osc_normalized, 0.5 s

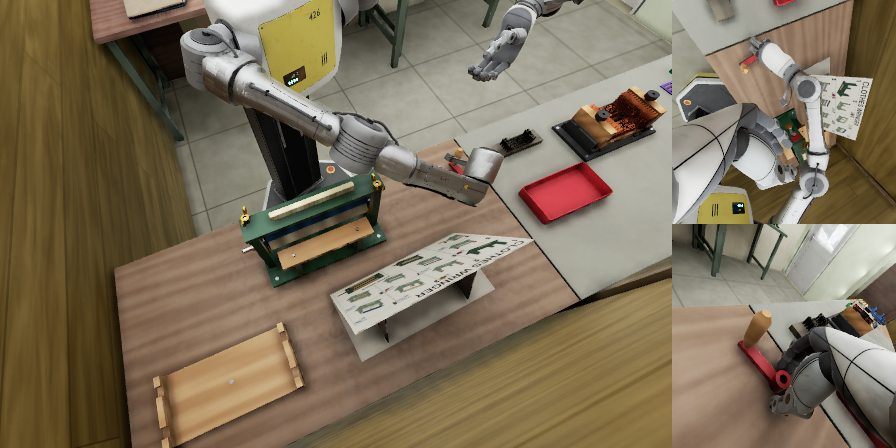R 603 253 839, 0 0 -100, -16 99 0, 43, tips 14 21 134, 25 80 135, 7 80 135, -11 43 71. L 507 227 1211, 0 -100 8, -9 8 99, 26, tips 15 -30 134, 25 -71 135, 6 -72 136, -11 -72 131. Base. Camera 775 -413 1687, -36 26 -90, 65 75 -5

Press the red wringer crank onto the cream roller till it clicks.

[0.000, 0.000, 0.000, 0.000, 0.000, 0.000, 0.61, 0.017, 0.083, 0.002, -0.002, -0.072, -0.001, 0.000, -0.079, 0.000, 0.000, 0.000, 0.000, 0.000, 0.000, 0.000, 0.000, 0.000, 0.000, 0.50, 0.000, 0.000, 0.000, 0.000, 0.000, 0.000, 0.000, 0.000, 0.000, 0.000, 0.000, 0.000, 0.000, 0.000, 0.000]
